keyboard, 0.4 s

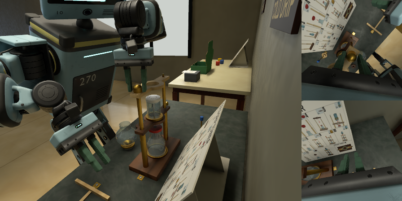R -146 298 322, 56 77 -32, -51 1 -86, 18. L -55 167 505, -1 100 -1, -98 -1 18, 36. Base. Camera 519, -3 39 92, 100 7 0

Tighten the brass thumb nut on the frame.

L> i1 q48
